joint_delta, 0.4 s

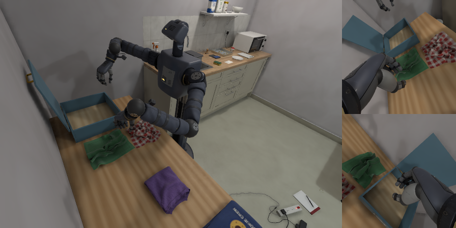R joints 107 63 -87 127 79 -76 52, 471 -197 1153, 0 0 -100, 97 26 0, 21, tips 15 29 125, 21 64 126, 4 64 125, -13 65 122, -28 67 110. L joints 62 38 -31 86 91 -101 -46, 549 212 1103, 0 -1 -100, -8 100 -1, 28, tips 15 -25 124, 21 -68 125, 4 -68 125, -12 -68 121, -27 -71 109. Torso joints 740. Base. Camera 812 786 1690, -55 -56 -62, -76 64 9

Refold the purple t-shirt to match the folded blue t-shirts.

R500501500501500500500501t500499499i500501500r500500500l500500500 L500500500501500500501499t500500500i500501500m500500500r500500500l500500500 B500500629
